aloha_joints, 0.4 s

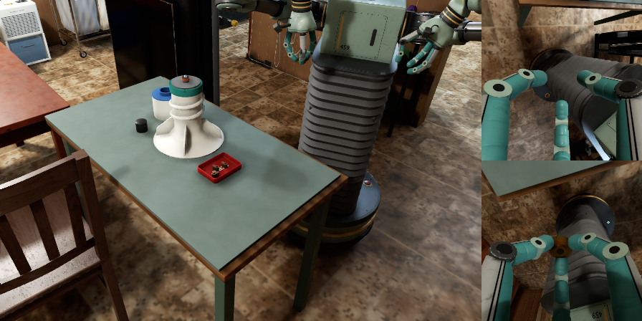R joints 110 41 -77 114 -107 125 15, 399 -157 1060, 0 11 -99, -95 -32 -4, 22, tips 0 -20 146, 16 8 145, -17 9 146. L joints 113 54 -79 115 -86 103 -51, 386 163 1090, 0 -45 -89, 4 -89 45, 42, tips 0 29 147, 25 -14 147, -25 -15 146. Torso joints 271. Base. Camera 1603 33 1550, -76 -24 -61, -32 95 3
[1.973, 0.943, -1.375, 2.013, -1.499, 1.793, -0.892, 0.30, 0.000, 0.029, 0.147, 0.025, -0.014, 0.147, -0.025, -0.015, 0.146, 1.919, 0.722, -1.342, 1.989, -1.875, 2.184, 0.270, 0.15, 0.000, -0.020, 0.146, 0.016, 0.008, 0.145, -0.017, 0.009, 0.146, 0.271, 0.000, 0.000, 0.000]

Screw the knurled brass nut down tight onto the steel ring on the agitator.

[1.789, 1.026, -1.234, 2.031, -1.309, 1.509, -0.818, 0.29, 0.000, 0.029, 0.147, 0.025, -0.014, 0.147, -0.025, -0.015, 0.146, 1.789, 0.713, -1.114, 1.928, -1.732, 1.978, 0.387, 0.05, 0.000, -0.005, 0.138, 0.007, -0.002, 0.140, -0.007, -0.001, 0.140, 0.271, 0.000, 0.000, 0.000]
